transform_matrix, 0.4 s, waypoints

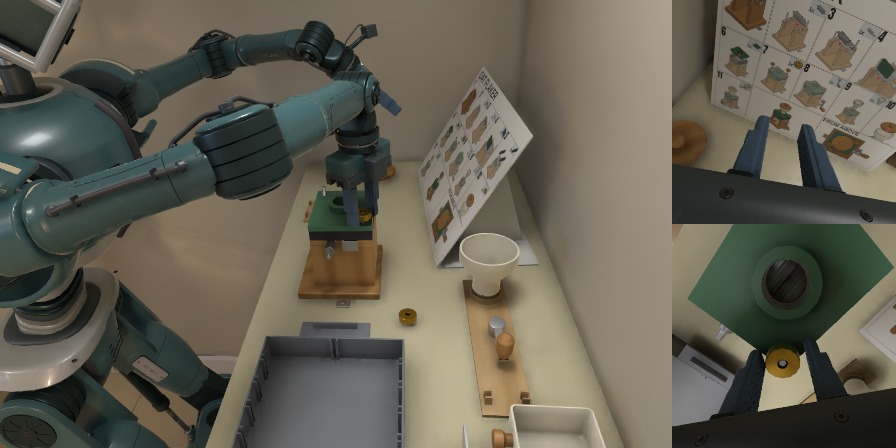R 493 16 163, 0 -2 -100, 73 68 -1, 39. L 595 303 245, 71 6 -70, 9 -100 1, 29. Base. Camera 420 -754 618, 3 85 -52, 99 -8 -8
right matrix: -0.683 0.730 0.004 0.493 0.730 0.683 -0.018 0.016 -0.016 -0.009 -1.000 0.163; gripper: 0.039
left matrix: 0.699 0.089 0.710 0.595 0.068 -0.996 0.058 0.303 0.712 0.007 -0.702 0.245; gripper: 0.029
base: 0.000 0.000 0.000

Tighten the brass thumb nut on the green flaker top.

right matrix: -0.999 -0.052 -0.002 0.494 -0.052 0.999 -0.014 0.016 0.003 -0.014 -1.000 0.162
